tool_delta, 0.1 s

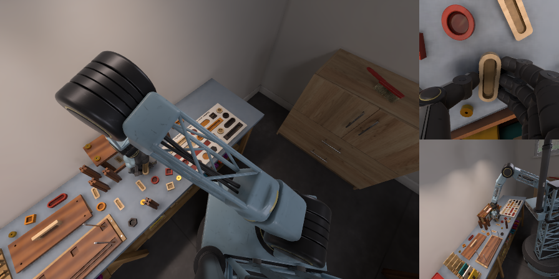R -351 914 339, -1 100 0, -98 -1 -19, 29, tips 0 -27 176, 30 26 178, 0 25 178, -30 25 178. Base. Camera 1723, 0 87 49, 100 0 0

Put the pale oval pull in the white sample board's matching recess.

R502486477500500505485t500510497i500494499m500495499r500495499 B500500500
